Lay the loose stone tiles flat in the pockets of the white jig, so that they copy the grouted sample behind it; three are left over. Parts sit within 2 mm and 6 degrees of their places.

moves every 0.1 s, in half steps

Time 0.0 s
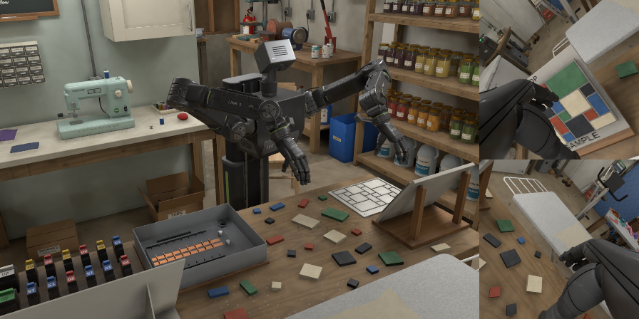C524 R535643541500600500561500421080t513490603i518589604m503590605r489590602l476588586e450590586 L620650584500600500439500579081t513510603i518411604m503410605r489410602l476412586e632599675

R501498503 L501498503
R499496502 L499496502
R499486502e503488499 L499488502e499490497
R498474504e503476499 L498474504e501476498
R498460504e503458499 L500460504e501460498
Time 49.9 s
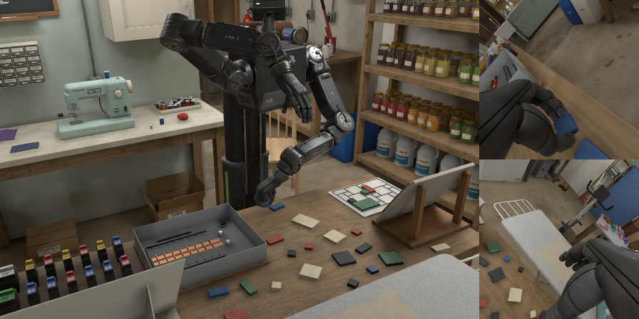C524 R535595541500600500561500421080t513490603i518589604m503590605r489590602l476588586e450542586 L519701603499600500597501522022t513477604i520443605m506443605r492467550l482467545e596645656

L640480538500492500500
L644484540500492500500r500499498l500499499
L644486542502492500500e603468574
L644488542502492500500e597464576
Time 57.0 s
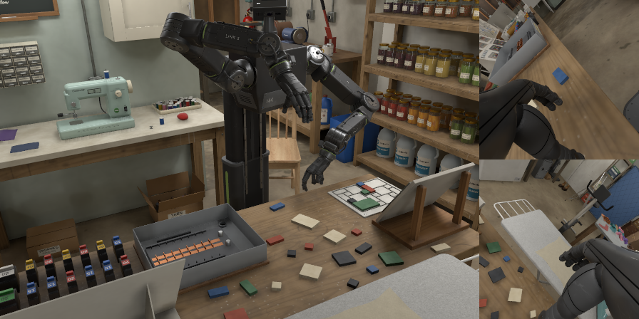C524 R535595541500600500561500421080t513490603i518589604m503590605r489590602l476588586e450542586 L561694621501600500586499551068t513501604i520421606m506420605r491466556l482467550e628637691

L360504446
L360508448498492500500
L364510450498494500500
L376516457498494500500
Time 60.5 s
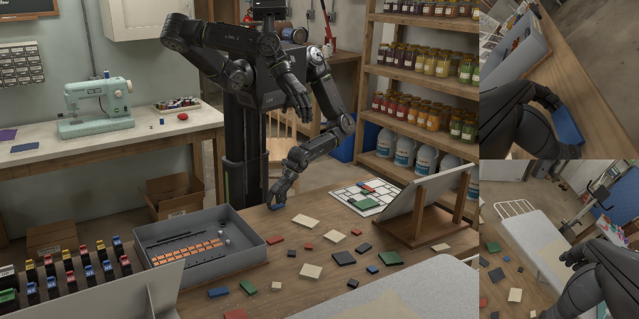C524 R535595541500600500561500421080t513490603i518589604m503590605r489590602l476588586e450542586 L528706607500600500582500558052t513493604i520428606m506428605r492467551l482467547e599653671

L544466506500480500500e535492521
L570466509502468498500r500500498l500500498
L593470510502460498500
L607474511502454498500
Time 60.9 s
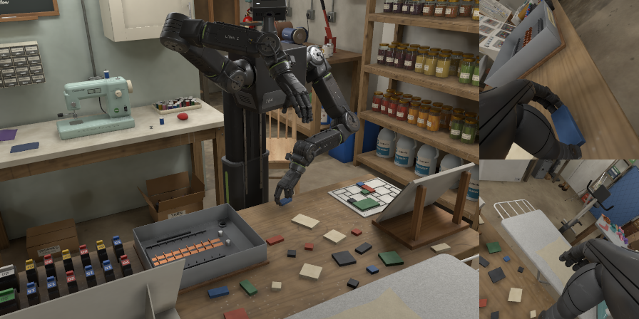C524 R535595541500600500561500421080t513490603i518589604m503590605r489590602l476588586e450542586 L537700607501600501573499568052t513493605i520428606m506428605r492467549l482467544e606652676

L613480513502452498500t500485499r500499499l500499499
L615484513504450498500
L615486513504450498500
L615488513504450498500
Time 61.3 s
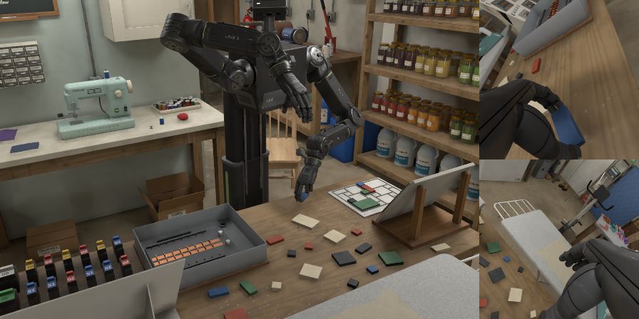C524 R535595541500600500561500421080t513490603i518589604m503590605r489590602l476588586e450542586 L554698609501600503552497585052t513492605i520428606m506428605r492466548l482466543e613650686

L617490513504450496500r500499499l500499499
L617494515504452496500
L617494513504452498500
L617496513504450498500
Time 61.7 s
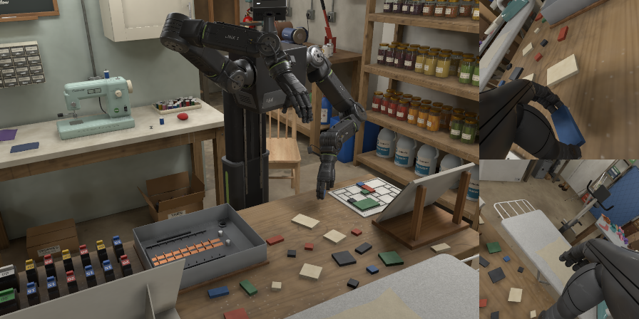C524 R535595541500600500561500421080t513490603i518589604m503590605r489590602l476588586e450542586 L572696611501600506528494596052t513492605i520428606m506428605r492465547l481465543e617648695

L617496513504450498500r500499499
L617498513504450498500
L617498513504450498500
L617500513504450498500
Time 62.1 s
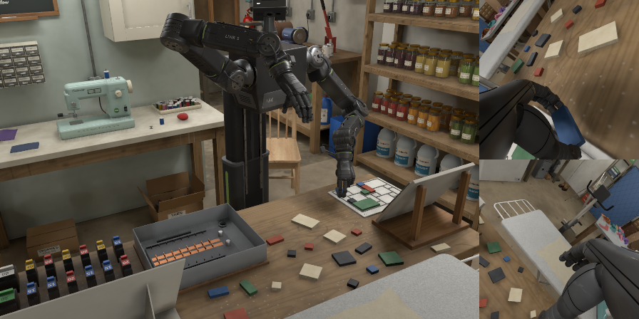C524 R535595541500600500561500421080t513490603i518589604m503590605r489590602l476588586e450542586 L591696613499600508501492600052t513492605i520428606m506428605r492464547l481465543e621646702

L617502513504450498500
L617504513504450500500e519482521
L613506513502452500500
L603508512502456500500
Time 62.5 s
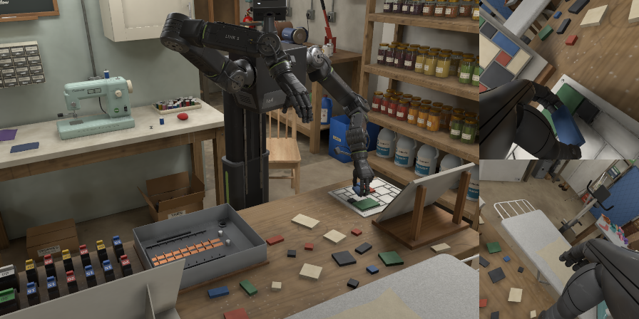C524 R535595541500600500561500421080t513490603i518589604m503590605r489590602l476588586e450542586 L609697615497599510475490596052t513492605i520428606m506428605r492464547l481465542e623643706

L587510510502462500500
L562512509502472500500
L542514506502480500500
L522510505
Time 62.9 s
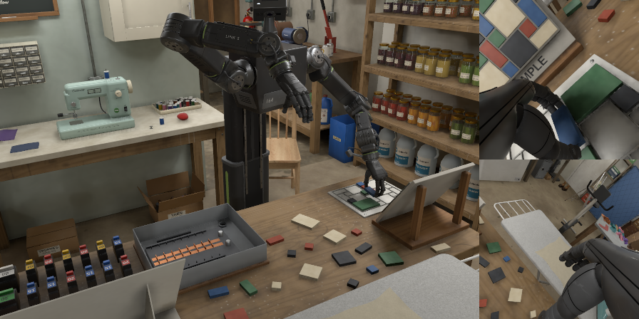C524 R535595541500600500561500421080t513490603i518589604m503590605r489590602l476588586e450542586 L620699616494599510459488590052t513492605i520428606m506428605r492464547l481465542e624642707

hold
hold
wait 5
L498498500
hold
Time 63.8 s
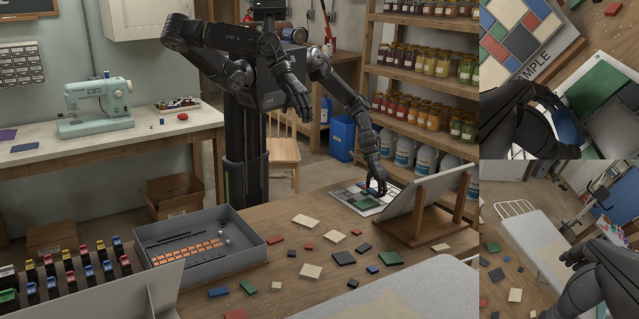C524 R535595541500600500561500421080t513490603i518589604m503590605r489590602l476588586e450542586 L622700616494599510457488589052t513492605i520428606m506428605r492464547l481465542e624642707

hold
hold
L500506500500500498500
L500514500
L500518500500498498500
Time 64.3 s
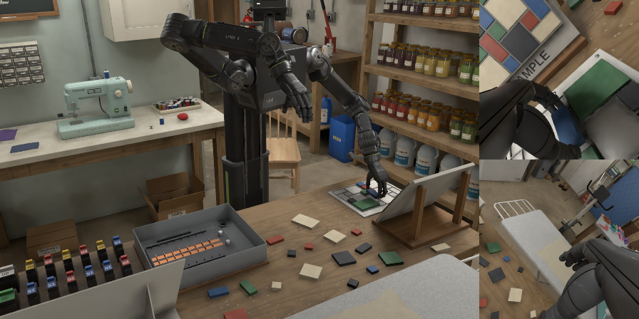C524 R535595541500600500561500421080t513490603i518589604m503590605r489590602l476588586e450542586 L622701616495599511456488589052t513492605i520428606m506428605r492464547l481465542e624643706

L500518502
L498512502
L500508502t501489499i500505500m499506499
L500504502t500496500i500502500m500502500
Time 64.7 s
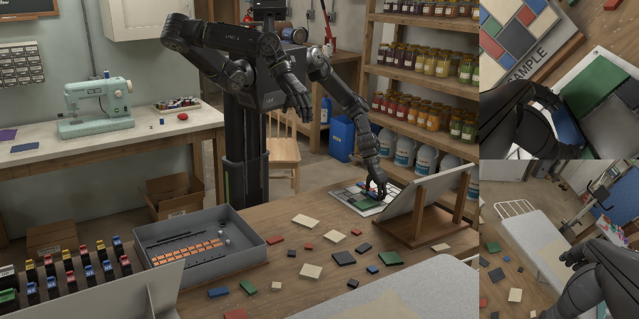C524 R535595541500600500561500421080t513490603i518589604m503590605r489590602l476588586e450542586 L622703616495599510456489589052t513493605i520428606m505428605r492464547l481465542e623644706

Lt500501500i500499500m500499500
Lt500501500
Lt500502500i500498500m500498500
Lt500502500i500497500m500497500
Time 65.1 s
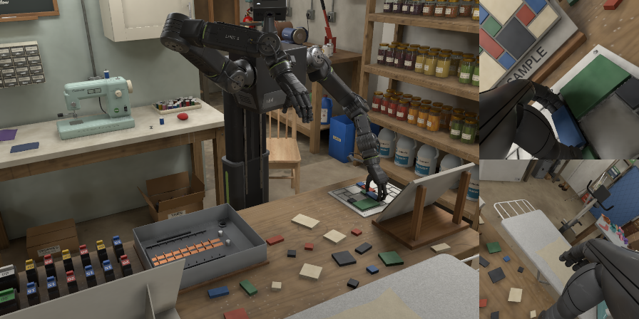C524 R535595541500600500561500421080t513490603i518589604m503590605r489590602l476588586e450542586 L622703616495599510456489589057t513495605i520426606m505426605r492464547l481465542e623644706

Lt500503500i500497500m500497500
Lt500503500i500499500r500500503l500501503
Lr500501503
Lr500502506l501502505
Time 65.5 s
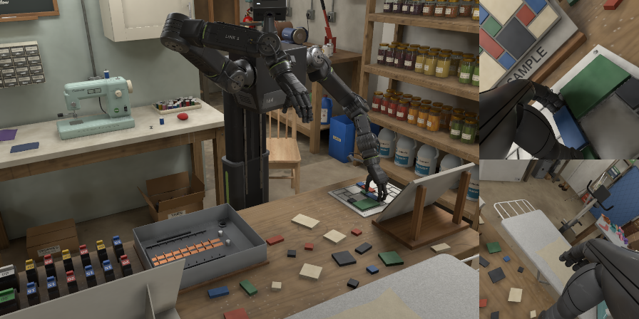C524 R535595541500600500561500421080t513490603i518589604m503590605r489590602l476588586e450542586 L622703616495599510456489589062t513498605i520424606m505423605r492465549l481466545e623644706

Li500499500r500501503l500501502
Ll500500501
Lr500500502l500500501
hold
Lr500500503l501501503
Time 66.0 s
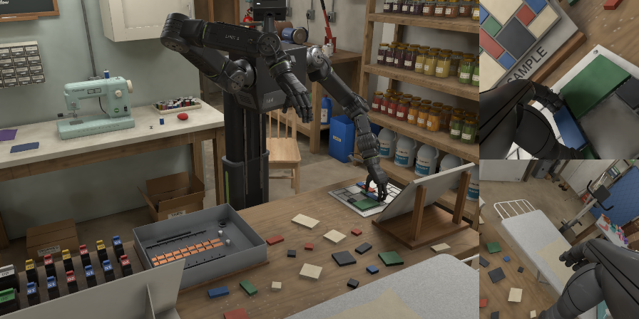C524 R535595541500600500561500421080t513490603i518589604m503590605r489590602l476588586e450542586 L622703616495599510456489589062t513498605i520423606m505423605r492466554l482467548e623644706

Lr500500502
L498488502
L498476504498502500500
L493464518496508498500
L486460537492516496500
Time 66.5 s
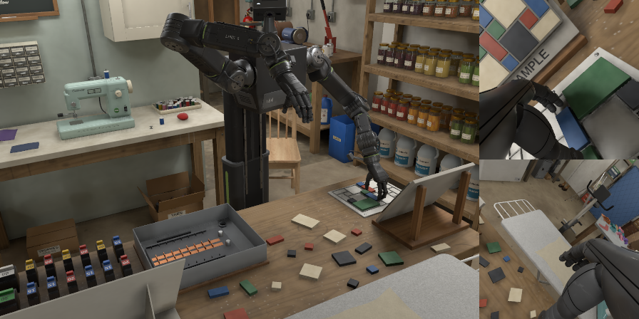C524 R535595541500600500561500421080t513490603i518589604m503590605r489590602l476588586e450542586 L622701616496599510457489589062t513498605i520423606m505423605r492466555l482468550e623643707

L478462555490522496500
L473468563488524497500
L476478555490522496500
L482486543492516498500
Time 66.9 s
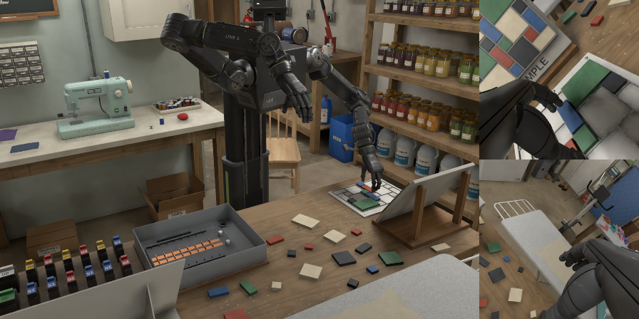C524 R535595541500600500561500421080t513490603i518589604m503590605r489590602l476588586e450542586 L618695624499600504467496594062t513498605i520423606m505423605r492466555l482468550e626638718

L489494524
L495496512498506500500
hold
hold
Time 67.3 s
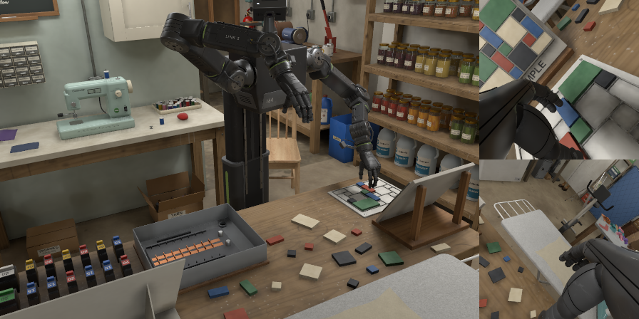C524 R535595541500600500561500421080t513490603i518589604m503590605r489590602l476588586e450542586 L617695627500600502471498596062t513498605i520423606m505423605r492466555l482468550e626636721

hold
hold
B502495495
L498500502 B506485487
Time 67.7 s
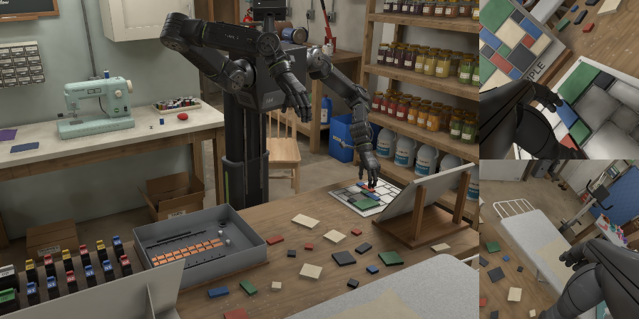C524 R534595541500600500561500420080t513490603i518589604m503590605r489590602l476588586e450542586 L616695626499600502473498596062t513498605i520423606m505423605r492466555l482468550e626636720

B511473477
B515463468
B518455460
B520447453
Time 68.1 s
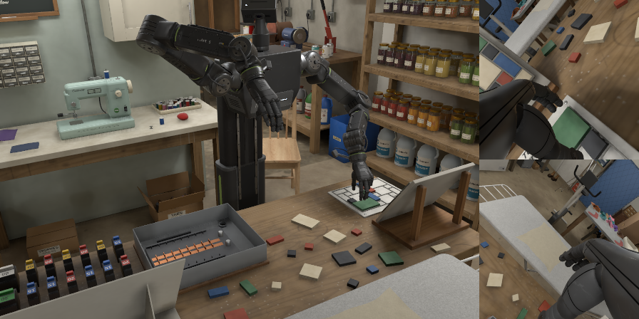C524 R510595523500600500552500415080t513490603i518589604m503590605r489590602l476588586e433543579 L600695600500600502482498598062t513498605i520423606m505423605r492466555l482468550e621636697

B521441449
B522438446
B523437444
B523437444
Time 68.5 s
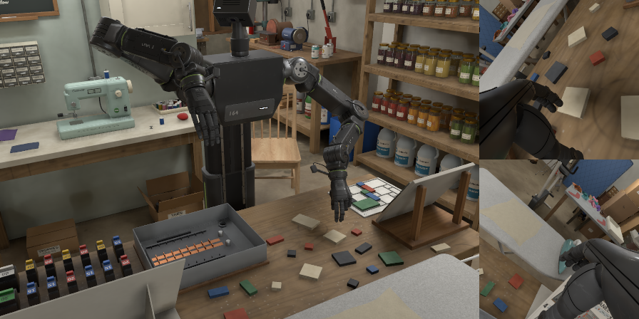C524 R469595504500600500538500408080t513490603i518589604m503590605r489590602l476588586e403542571 L571695565500600502498498600062t513498605i520423606m505423605r492466555l482468550e607636658

B522440447
B521445452
B519451458
B515460465
